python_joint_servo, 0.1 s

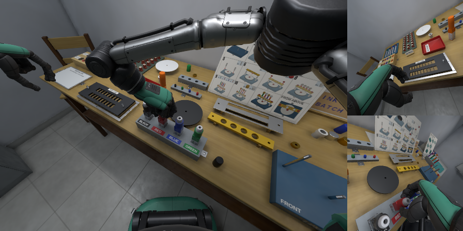R joints 120 -3 -108 84 107 -111 172, 431 29 114, -1 0 -100, -3 -100 0, 22, tips 12 27 124, 24 64 125, 6 64 126, -9 41 58, -21 40 52. L joints 121 92 -93 110 90 -69 8, 492 406 205, 0 0 -100, -98 19 0, 34, tips 15 -23 125, 24 -73 125, 6 -72 126, -10 -40 66, -21 -39 60. Torso joints 188. Base. Camera 167 -2 428, 63 -2 -78, -3 -100 1
right.servo_j([2.095, -0.058, -1.879, 1.458, 1.872, -1.945, 3.009])
right.gripper.move(0.022)
right.move_thumb(0.012, 0.027, 0.124)
right.move_index(0.024, 0.064, 0.125)
right.move_middle(0.006, 0.064, 0.126)
right.move_ring(-0.009, 0.041, 0.058)
right.move_little(-0.021, 0.040, 0.052)
left.servo_j([2.117, 1.603, -1.627, 1.916, 1.579, -1.208, 0.136])
left.gripper.move(0.034)
left.move_thumb(0.015, -0.023, 0.125)
left.move_index(0.024, -0.073, 0.125)
left.move_middle(0.006, -0.072, 0.126)
left.move_ring(-0.010, -0.040, 0.066)
left.move_little(-0.021, -0.039, 0.060)
torso.move(0.188)
base.move(0.000, 0.000, 0.000)

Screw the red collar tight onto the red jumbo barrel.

right.servo_j([2.101, -0.053, -1.874, 1.460, 1.876, -1.951, 3.008])
right.gripper.move(0.025)
right.move_thumb(0.012, 0.026, 0.124)
right.move_index(0.024, 0.066, 0.125)
right.move_middle(0.006, 0.066, 0.126)
right.move_ring(-0.010, 0.041, 0.058)
right.move_little(-0.021, 0.040, 0.053)
left.servo_j([2.089, 1.506, -1.618, 1.934, 1.542, -1.196, 0.250])
left.gripper.move(0.028)
left.move_thumb(0.015, -0.025, 0.124)
left.move_index(0.024, -0.069, 0.125)
left.move_middle(0.006, -0.068, 0.126)
